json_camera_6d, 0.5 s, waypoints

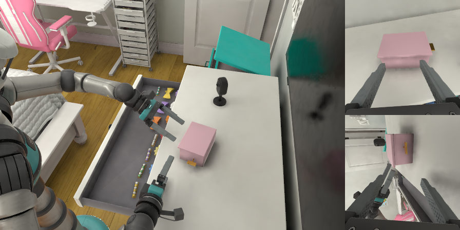R -16 175 852, 28 -45 84, -22 83 52, 80. L 16 53 968, 81 57 13, -37 67 -64, 74. Camera 891, -1 -69 -72
{"right": {"position": [-0.016, 0.175, 0.852], "rotation": [0.932, 0.336, -0.132, -0.224, 0.825, 0.518], "gripper": 0.080}, "left": {"position": [0.016, 0.053, 0.968], "rotation": [0.455, -0.469, -0.757, -0.374, 0.670, -0.641], "gripper": 0.074}}

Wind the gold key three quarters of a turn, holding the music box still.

{"right": {"position": [-0.016, 0.175, 0.852], "rotation": [0.932, 0.337, -0.133, -0.224, 0.825, 0.518], "gripper": 0.080}, "left": {"position": [0.041, 0.086, 0.984], "rotation": [0.455, -0.468, -0.758, -0.378, 0.669, -0.640], "gripper": 0.074}}
